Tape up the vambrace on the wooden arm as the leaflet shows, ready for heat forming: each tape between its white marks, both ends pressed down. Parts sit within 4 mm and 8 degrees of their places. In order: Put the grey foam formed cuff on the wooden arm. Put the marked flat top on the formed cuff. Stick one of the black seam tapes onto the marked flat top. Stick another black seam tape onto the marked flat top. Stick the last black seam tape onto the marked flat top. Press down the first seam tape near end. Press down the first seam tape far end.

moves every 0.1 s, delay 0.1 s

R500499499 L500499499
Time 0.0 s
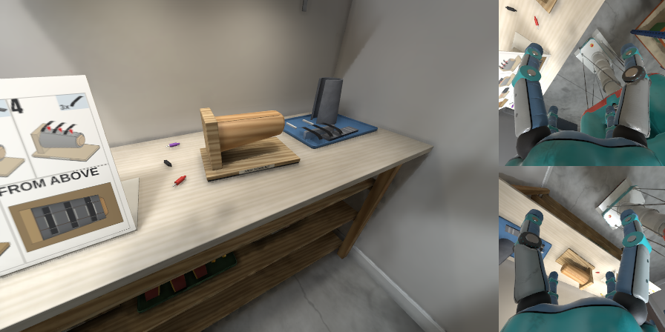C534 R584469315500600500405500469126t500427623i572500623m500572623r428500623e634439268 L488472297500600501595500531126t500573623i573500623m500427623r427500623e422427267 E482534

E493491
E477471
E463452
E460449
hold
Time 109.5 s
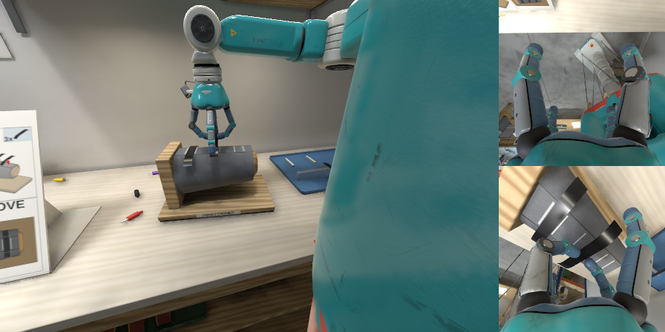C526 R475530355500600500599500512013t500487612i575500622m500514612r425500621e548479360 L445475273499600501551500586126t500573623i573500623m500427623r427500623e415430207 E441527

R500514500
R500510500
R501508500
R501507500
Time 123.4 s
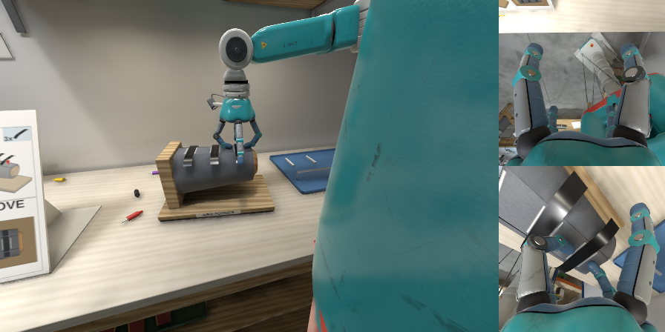C526 R490537357500600500599500512030t500478611i584500617m500521611r412500615e562471358 L445475273499600501551500586126t500573623i573500623m500427623r427500623e415430207 E441527

Ri507500495
Rt500502500m500499500r494500495
Rt500505499i499500501m500495498r496500496
Rt500508497i495500504m500491496r499500499
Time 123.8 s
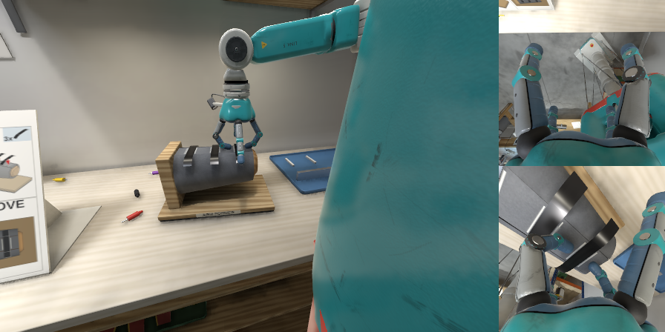C526 R490537357500600500599500512034t500476611i595500609m500523611r409500613e562471358 L445475273499600501551500586126t500573623i573500623m500427623r427500623e415430207 E441527

Rt500507497m500490495r504500503
Ri495500504m500493497r505500504
R501494499500499500500t500496502i505500496m500505503r496500497
R502485500500497500500
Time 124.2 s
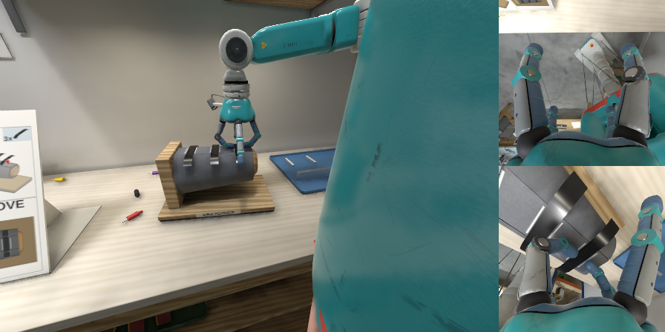C526 R490537357500600500599500512017t500484608i591500613m500514607r409500613e562471358 L445475273499600500551500586126t500573623i573500623m500427623r427500623e415430207 E441527

R504482500500492500500t500495503
R508486500500485500500i502500498
R511491501500479500500
R512494502500477500500
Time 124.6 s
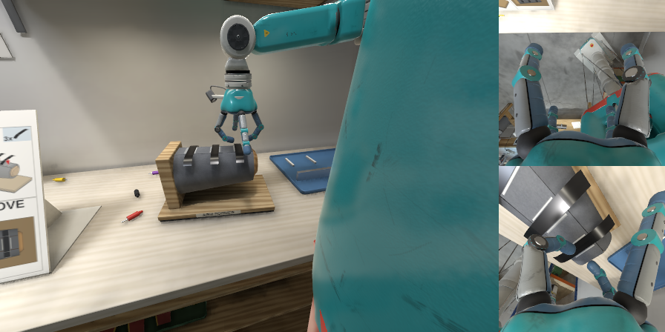C526 R492532357500600500597500524028t500479611i596500609m500521611r404500609e563467357 L445475273499600500551500586126t500573623i573500623m500427623r427500623e415430207 E441527

R512495501500476500500
R512494501500476500500
R512494501500477500500
R512495501500478500500
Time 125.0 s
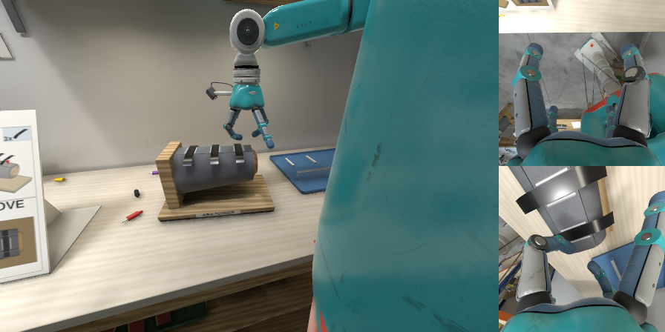C526 R497530358500600500583500556029t500479611i596500608m500521611r404500609e568462356 L445475273499600500551500586126t500573623i573500623m500427623r427500623e415430207 E441527

R510496501499481500500
R507496500499485500500
R504497500500491501500
hold
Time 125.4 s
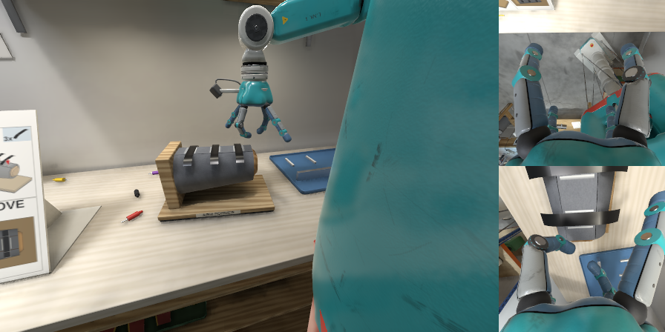C526 R501529358500600500564500577029t500479611i596500608m500521611r404500609e571458354 L445475273499600500551500586126t500573623i573500623m500427623r427500623e415430207 E441527

R501499500500499500500
hold
hold
hold
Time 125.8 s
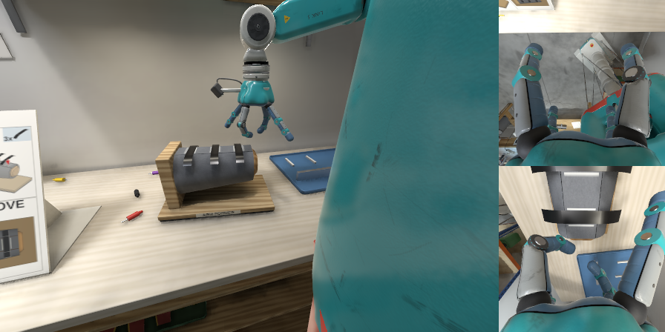C526 R501528358500600500561500579029t500479611i596500608m500521611r404500609e571457353 L445475273499600500551500586126t500573623i573500623m500427623r427500623e415430207 E441527

R501498499m500500501
Rt500494505i497500503m500506506r503500502
Rt500481511i490500508m500522513r510500507
Rt500462513i482500512m500535513r518500511
Rt500457507i479500512m500541507r518500510
Rt500467501i484500508m500530501r513500506
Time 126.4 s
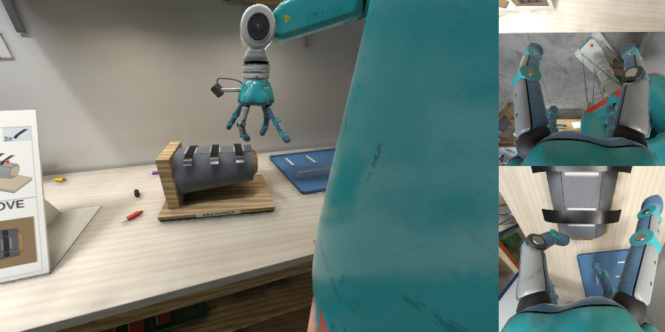C526 R501528358500600500561500579064t500461622i588500615m500539623r415500617e571457353 L445475273499600501551500586126t500573623i573500623m500427623r427500623e415430207 E441527

Rt500482498m500521498r506500502
Rr500500499
Rr497500498
Rt500504500i494500501m500496500r500500497
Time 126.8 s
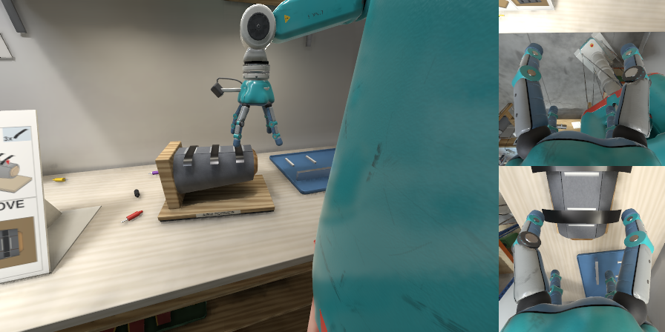C526 R501528358500600500561500579126t500428623i573500623m500571624r431500626e571457353 L445475273499600501551500586126t500573623i573500623m500427623r427500623e415430207 E441527

Rt500510500i490500501m500490500r506500497
Rt500507502i488500504m500489503r508500501
Rt500501499i499500499m500500499r497500497
Rt500501499i498500499m500498499r500500498
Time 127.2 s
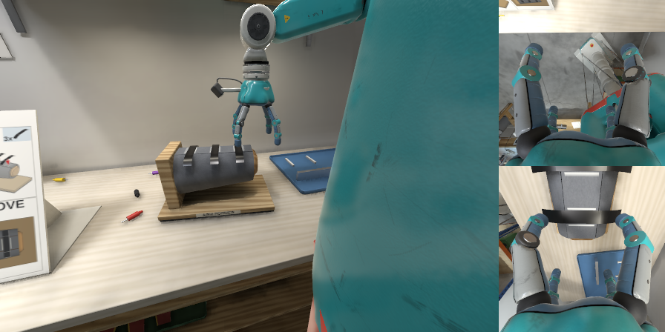C526 R501528358500600500561500579116t500435624i565500624m500564624r437500625e571457353 L445475273499600501551500586126t500573623i573500623m500427623r427500623e415430207 E441527

Ri500500498m500500498r499500498
Rt500503500i498500499m500498499r502500499
Rt500504501i495500501m500496501r505500501
Rt500514502i480500502m500481502r520500502
Rt500502501i496500501m500496501r503500501
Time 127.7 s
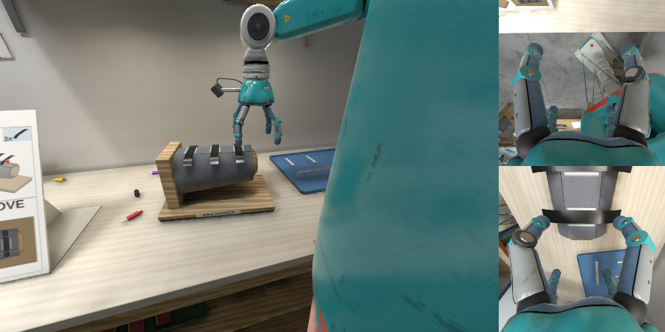C526 R501528358500600500561500579112t500437623i562500623m500562623r437500624e571457353 L445475273499600501551500586126t500573623i573500623m500427623r427500623e415430207 E441527

R500500500t500507500i488500500m500488500r511500500
R500506500t500493498i510500498m500509498r491500498
R500513499
R500515499t500494499
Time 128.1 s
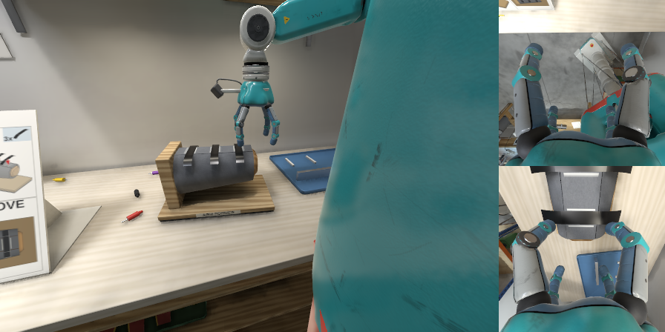C526 R501529358500600500561500579094t500444624i551500625m500552625r447500625e571458354 L445475273499600501551500586126t500573623i573500623m500427623r427500623e415430207 E441527

R501514499
R501510499
R500507499
R500503500
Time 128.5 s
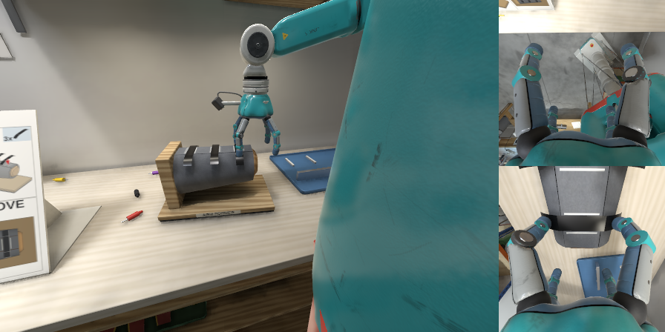C526 R501536358500600500561500579109t500438623i561500623m500561623r439500623e570461355 L445475273499600500551500586126t500573623i573500623m500427623r427500623e415430207 E441527

hold
hold
R501497499
R499489499
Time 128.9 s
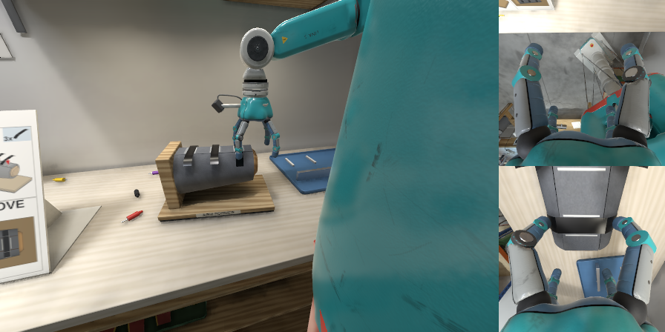C526 R501537358500600500561500579110t500438623i561500623m500561623r439500623e570462355 L445475273499600501551500586126t500573623i573500623m500427623r427500623e415430207 E441527

R494481499
R480483497
R467491495
R466497496
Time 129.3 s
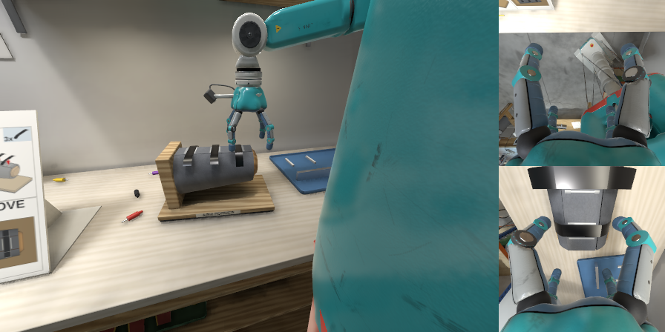C526 R495531357500600500561500579110t500438623i561500623m500561623r439500623e568463356 L445475273499600501551500586126t500573623i573500623m500427623r427500623e415430207 E441527

R475499497
R488498497
hold
hold
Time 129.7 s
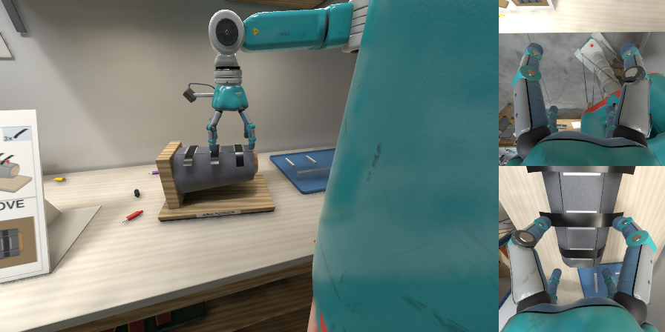C526 R486531356500600500561500579110t500438623i561500623m500561623r439500623e558471359 L445475273499600501551500586126t500573623i573500623m500427623r427500623e415430207 E441527

hold
R500499500
hold
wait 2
R501506500
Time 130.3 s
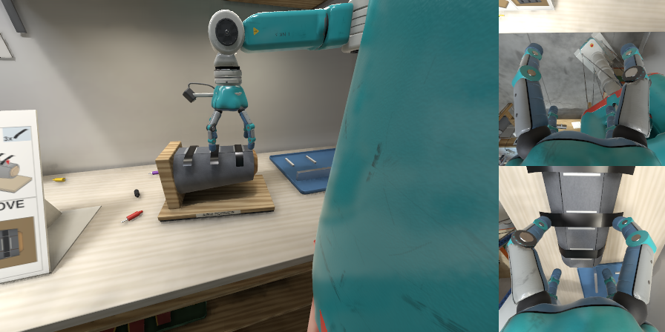C526 R486531356500600500561500579110t500438623i561500623m500561623r439500623e558471359 L445475273499600501551500586126t500573623i573500623m500427623r427500623e415430207 E441527

R501513500
R501514499
R500509499
R500504499
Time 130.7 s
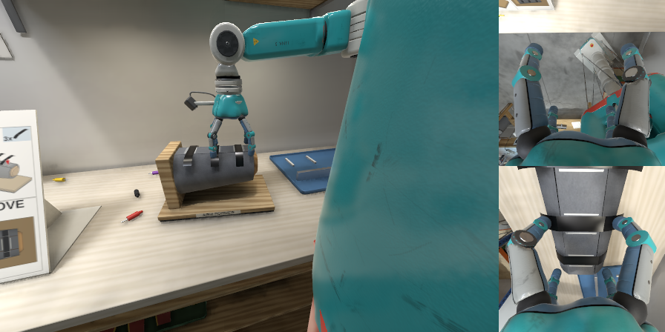C526 R486536356500600500561500579110t500438623i561500623m500561623r439500623e558473359 L445475273499600500551500586126t500573623i573500623m500427623r427500623e415430207 E441527

hold
hold
R501498500
R501491500
R498484499
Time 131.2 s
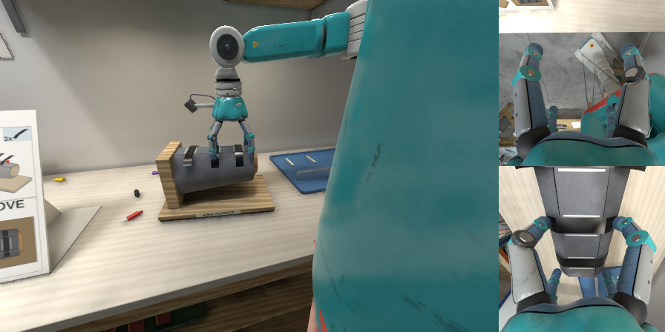C526 R486536356500600500561500579110t500438623i561500623m500561623r439500623e558474359 L445475273499600500551500586126t500573623i573500623m500427623r427500623e415430207 E441527

R487484497
R474490496
R467496496
R468500496
